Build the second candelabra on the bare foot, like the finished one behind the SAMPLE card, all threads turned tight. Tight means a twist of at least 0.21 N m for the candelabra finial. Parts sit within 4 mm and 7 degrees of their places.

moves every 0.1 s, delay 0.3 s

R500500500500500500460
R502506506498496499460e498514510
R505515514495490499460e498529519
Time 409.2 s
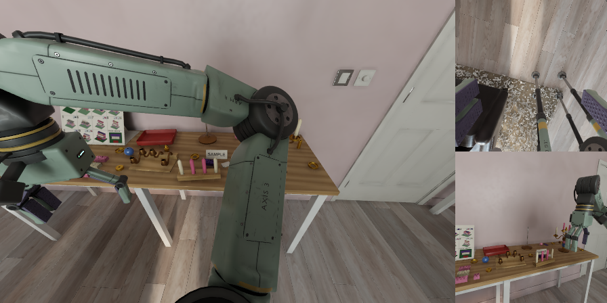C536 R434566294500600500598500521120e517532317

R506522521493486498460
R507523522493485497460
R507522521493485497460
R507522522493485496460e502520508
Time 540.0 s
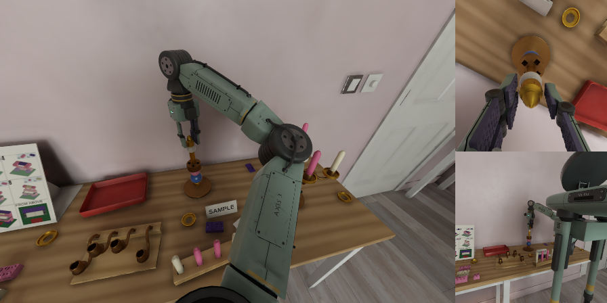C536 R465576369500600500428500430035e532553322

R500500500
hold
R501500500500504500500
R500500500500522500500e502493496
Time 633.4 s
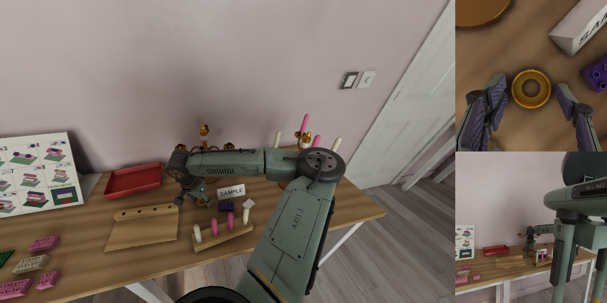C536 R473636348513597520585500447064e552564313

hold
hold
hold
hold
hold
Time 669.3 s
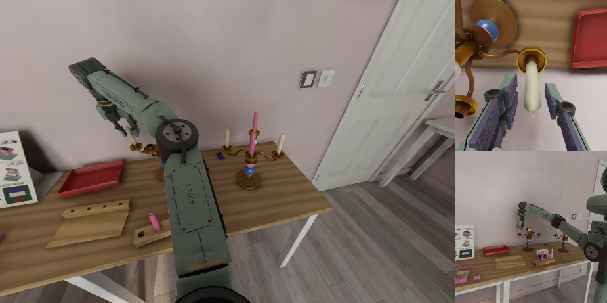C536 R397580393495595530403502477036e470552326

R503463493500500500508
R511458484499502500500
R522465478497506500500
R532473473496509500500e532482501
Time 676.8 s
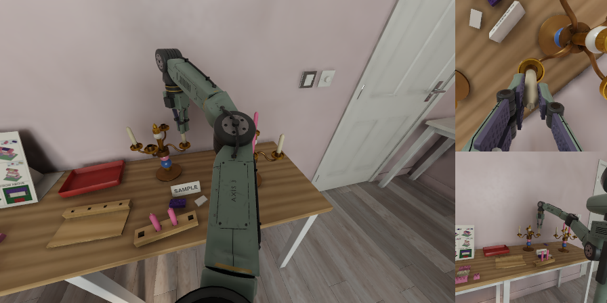C536 R452577396498600500415498552016e504549328

hold
R500501500500500500520
hold
hold
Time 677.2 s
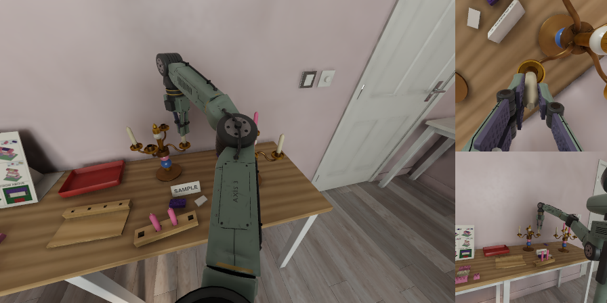C536 R452579396498600500415498552016e505550329

hold
hold
hold
hold
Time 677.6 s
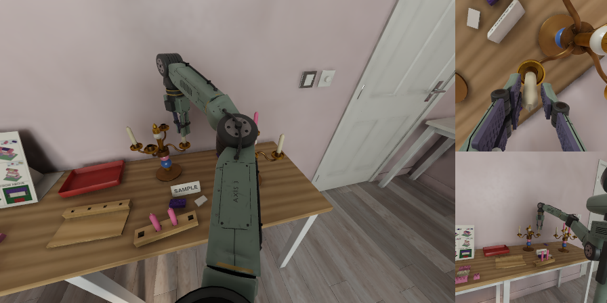C536 R452580396498600500415498552030e505550329

hold
R500481500
R500463498500500500508e482480493
R498457486499501501500e489477490
R496462473498503501500
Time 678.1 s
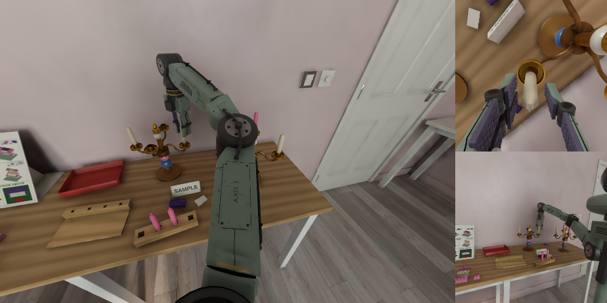C536 R452579396498600500415499552036e505550329

R495473461496504502500
R493483453496504502500e528490492
R493498449495504503500e536496492
R493513448495504503500e538504495
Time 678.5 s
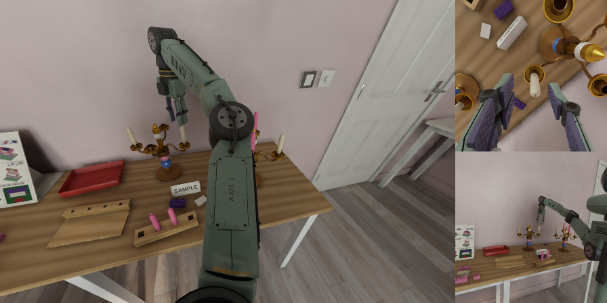C536 R450561386496600497416498555044e504541325

R493526451494504503500e536513498
R493532454494505503500e533516499
R494535456494505503500e530518499
R494537456494504504500e528519498
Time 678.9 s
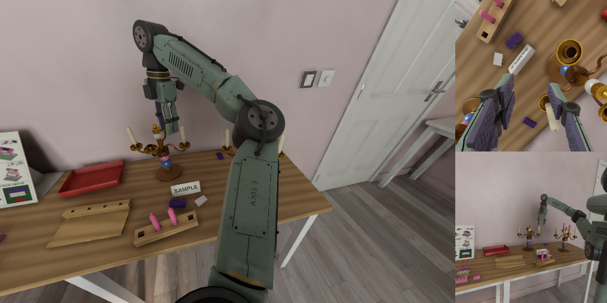C536 R447563367493600493419498559044e515540322

R494536457494504504500e525519498
R493537456495505504500e523519498
R493536457495505503500e520518498
R494536457495504504500e518519498
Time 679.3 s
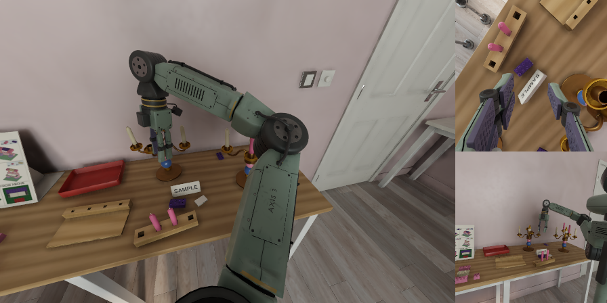C536 R444579346487598486424499565044e531548321

R494536458495504504500e517519498
R494534460495504504500e514518498
R495526468496503503500e510514499
R497519477497502502500e507510499
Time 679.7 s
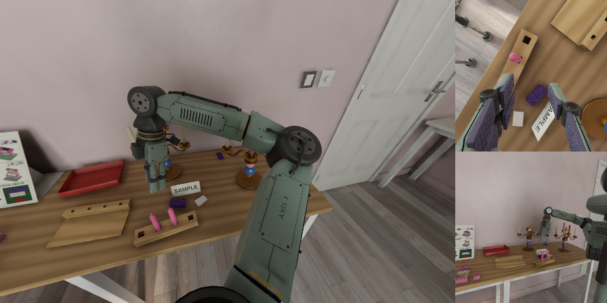C536 R442593330482597482428499570044e537554320

R498509488
R499504496
hold
hold
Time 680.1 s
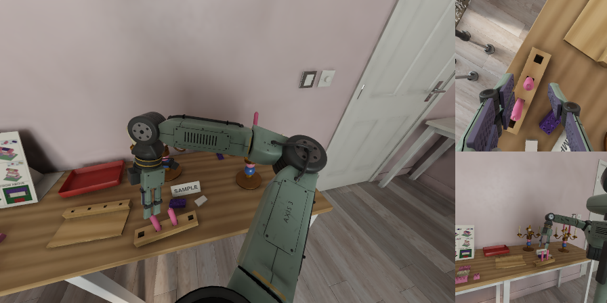C536 R440603318478595479431500572044e542559319

R500513500500500500486
R500525500
R500530499e504514502
R501528499e504512501
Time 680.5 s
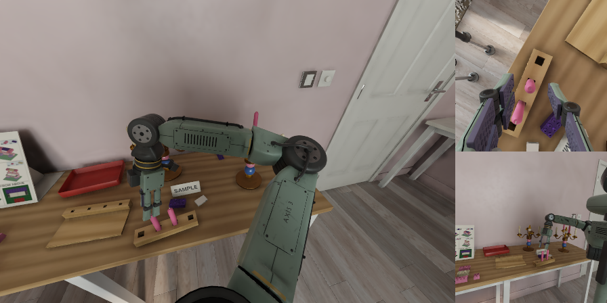C536 R439603318477595479431500572044e542560319

R501521500e504508500
R500513500
R500506500
hold
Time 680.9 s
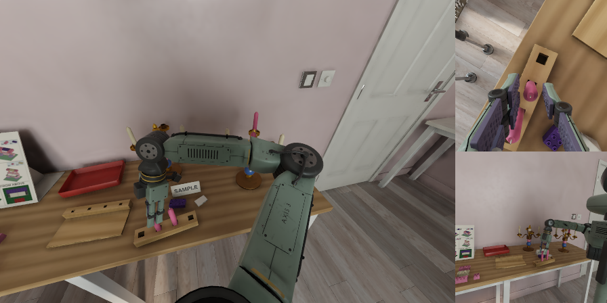C536 R440616318478595478431500572030e543565320

hold
R500500500500500500482
hold
hold
hold
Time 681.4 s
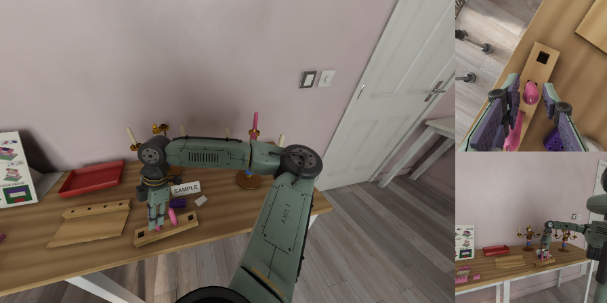C536 R440618318478595479431500572030e543567320

hold
hold
hold
hold
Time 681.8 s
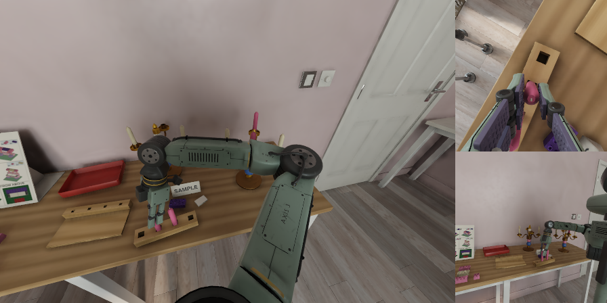C536 R440618318478595479431500572017e543567320

R500487500
R499473502500501500500
R494466509500503500500e492482500
R487467519499506500500e487481503
R481475528499512500500e482483505
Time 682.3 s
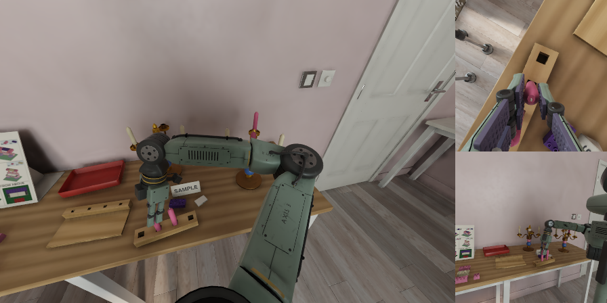C536 R440614318477595479431500573017e543566320

R479485534500517500500e482486505
R485488537501519500500e488487502
R496485537501519500500e498487497
R515484529501520501500e514490489
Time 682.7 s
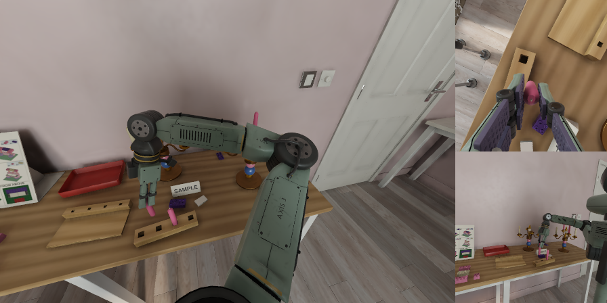C536 R434602327475595481441501581017e538559321

R531486519501520500500e529490480
R540487510500519500500e535491475
R539489505500518500500e533492473
R532493502500514499500
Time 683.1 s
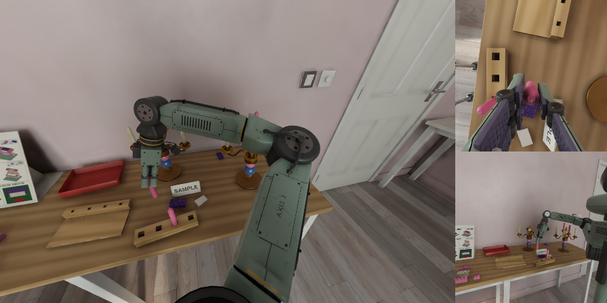C536 R438596341470595491470500596017e540553318

R523495501500510499500e518503487
R511497500499505500500e509506496
Re503503499
R500501500
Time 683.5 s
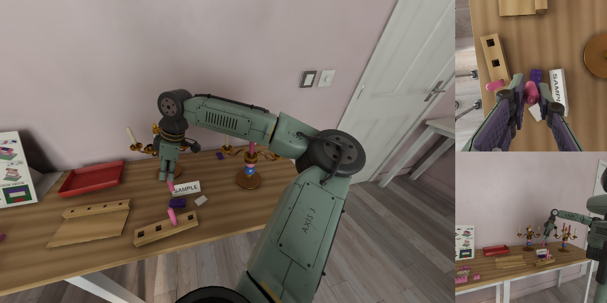C536 R451592343469595497490500599017e550550310

hold
R500500500 B500501500
B501503500
B502508500
B504515500
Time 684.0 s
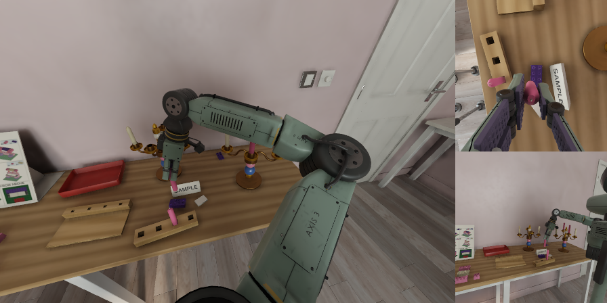C536 R452592343469595497493501600017e552552308

B505521500
B507526500
B508531500
B509534500
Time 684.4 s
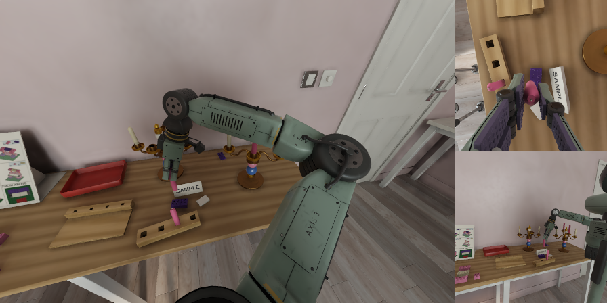C536 R452592343469595497493501600017e552552308

B510537500
B511540500
B512543500
B512543500
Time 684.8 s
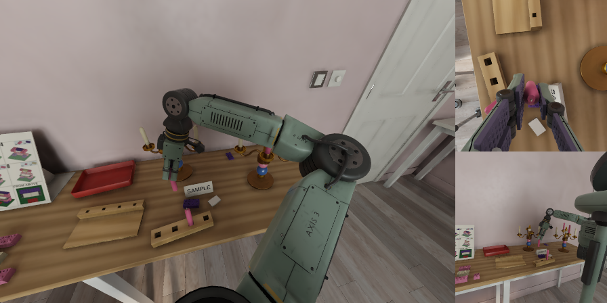C536 R452592343469595497493501600017e552552308

B511543500
B511541500
B510539500
B510536500
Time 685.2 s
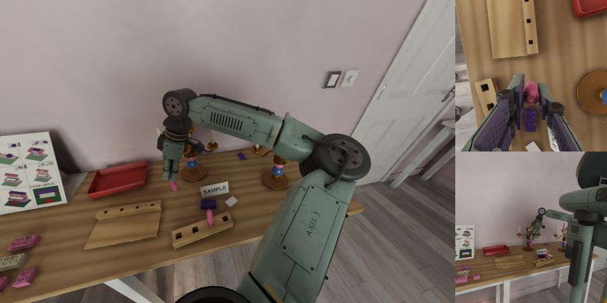C536 R452592343469595497493501600017e553552308

B509532500
B508528500
B506523500
B504518500
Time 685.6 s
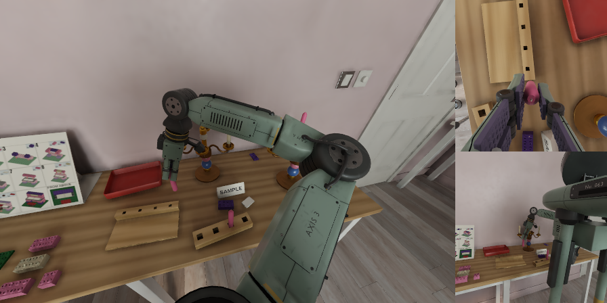C536 R452592343469595497493501600017e551552309

B503512500
hold
hold
hold
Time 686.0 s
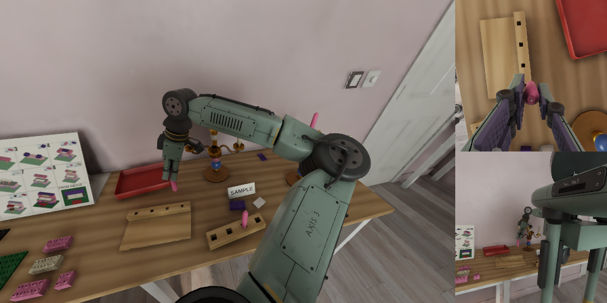C536 R452592343469595497493501600017e552552308

hold
hold
R504484508500508500500e498499501
R507468516500515500500e498496500
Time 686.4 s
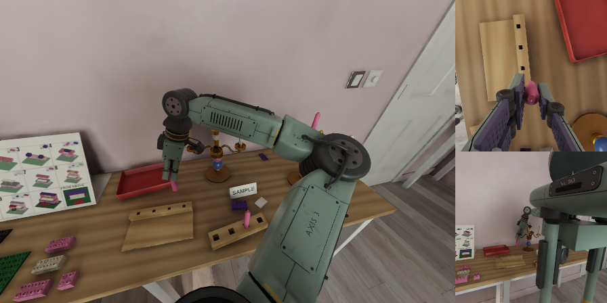C536 R452592343469595497493501600017e552552308

R509460519500518500500e495495502
R509461519500518500500e493493502
R509461521500519500500e492486499
R510462522501519499500e491486500
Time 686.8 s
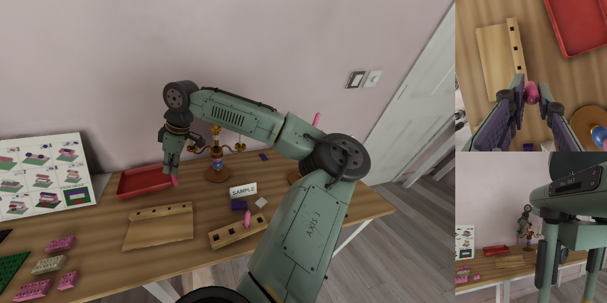C536 R454585346468595500504501600017e552551308

R512466525501519499500e490490503
R513470528500519500500
R515476532500518500500
R516480536501518500500
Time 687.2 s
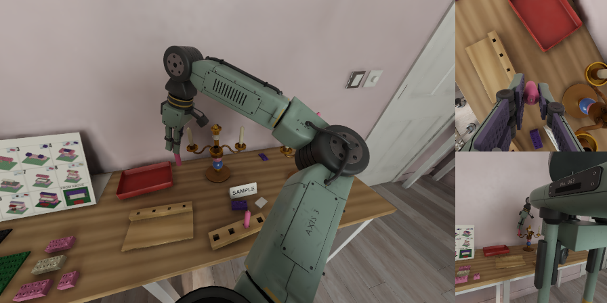C536 R459567356470595510533500594017e547546309

R518488538501518500500
R519493540501519500500e489500508
R519499540501519499500
R519503541500519499500
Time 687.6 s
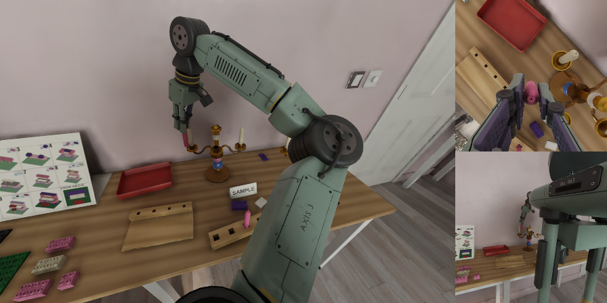C536 R464558368473595516554501584017e544542310

R519504540501518500500
R519504541501518500500
R519505541501519499500
R518505540501519499500e480497509
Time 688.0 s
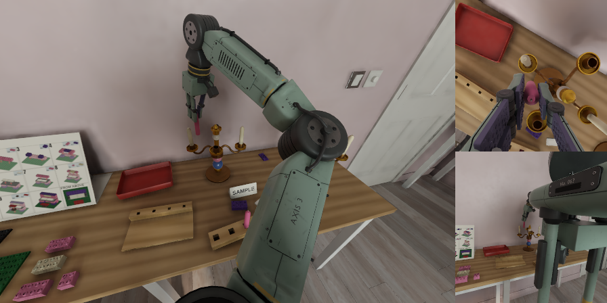C536 R473556384479595522575501566017e539542313

R518505539501518500500e479497509
R518504537501517500500
R514503529501513499500
R509503521501509499500
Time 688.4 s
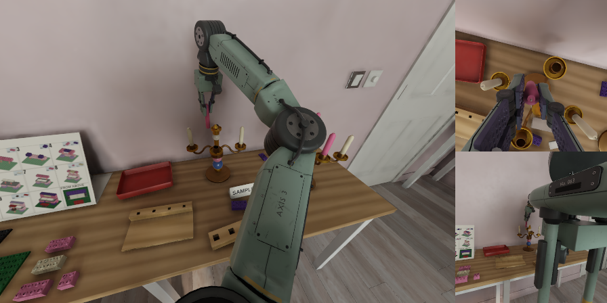C536 R481558401486595527590501543017e532541317

R504501511501505499500
R501501504
hold
hold
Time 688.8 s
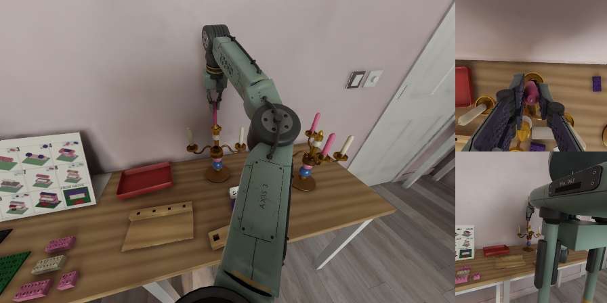C536 R487559414492595529597500525017e522541321

hold
hold
hold
R501500500
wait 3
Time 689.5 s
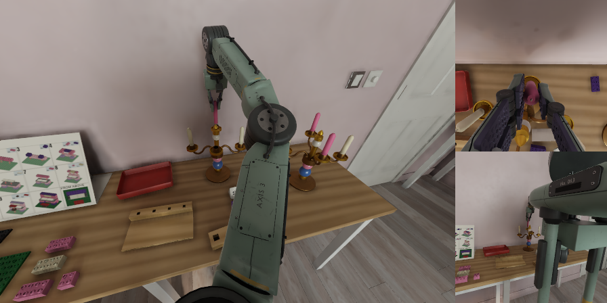C536 R487560415493595530597500523017e521542321

R499503499498500500500
R499507497497500499500
R499509498497500499500
R500510499
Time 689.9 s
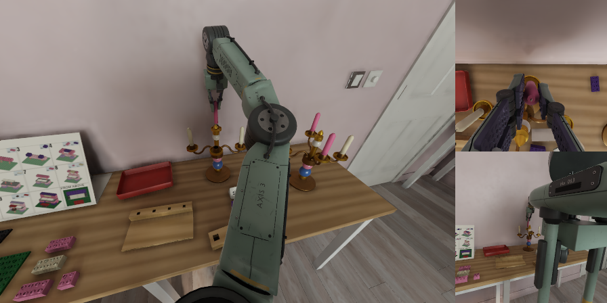C536 R487560415493595530597500523017e521542321

R500512499
R500514499
R500511499
R500507499
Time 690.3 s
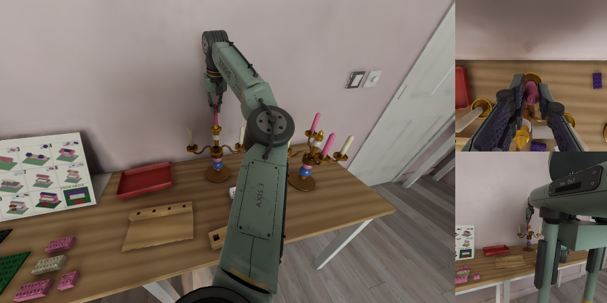C536 R487564414494596526597500523017e521543322

R500503500
hold
R500501500
hold
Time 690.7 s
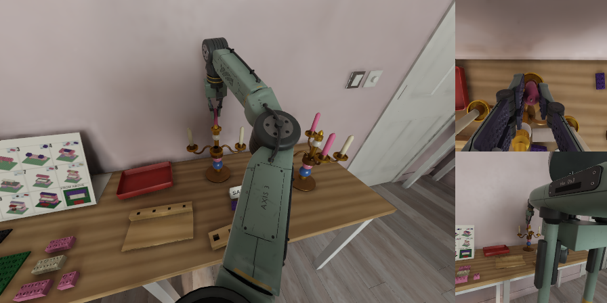C536 R487568414494596527597500523017e525545322

hold
R500500500500500500519
hold
hold
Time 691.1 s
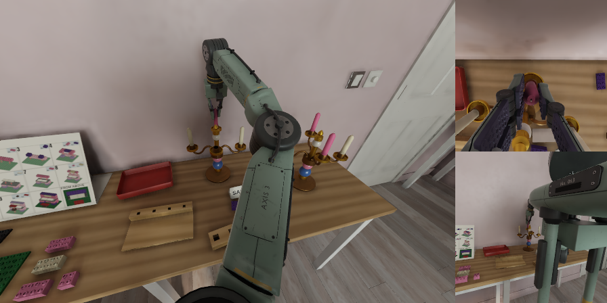C536 R487568414494596527597500523017e525546322

hold
hold
hold
hold
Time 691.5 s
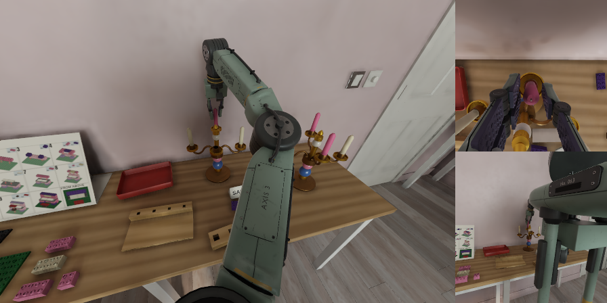C536 R487568414494596527597500523032e525546322

hold
R501482498e492489497
R502464493500500500508e486480495
R505458482498502500500e491478491
R509465472496503499500e502481488
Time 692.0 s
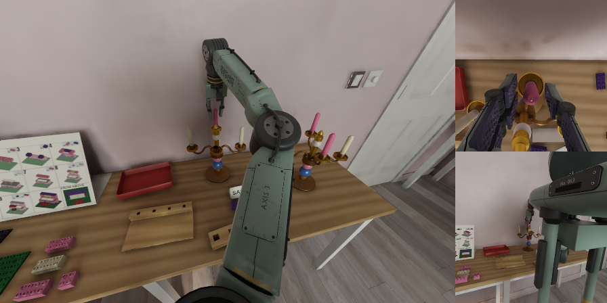C536 R487567414494596527597500523036e525546322

R513472462494505499500e513483484
R515478455493506499500e521485481
R517490450492507498500
R518504449491508498500
